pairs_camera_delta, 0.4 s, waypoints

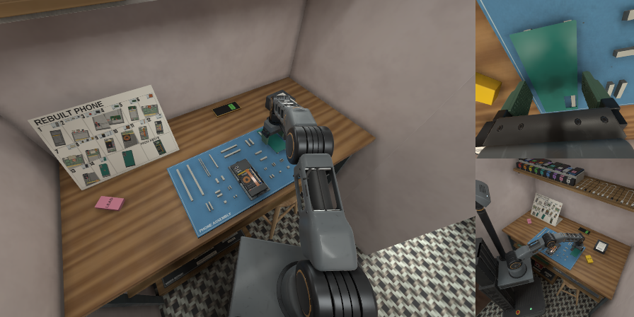R 170 -105 910, 0 61 80, -86 41 -31, 86. Base. Head 10 53. Camera 696, 0 -61 -80

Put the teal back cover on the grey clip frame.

position x=-2 y=+2 z=+3 rotation rx=-0.1 ry=+0.0 rz=-0.1 grip=-15 | base forward=+0 left=+0 turn_left=+0.0 | head pan=-0.3 tilt=-0.1
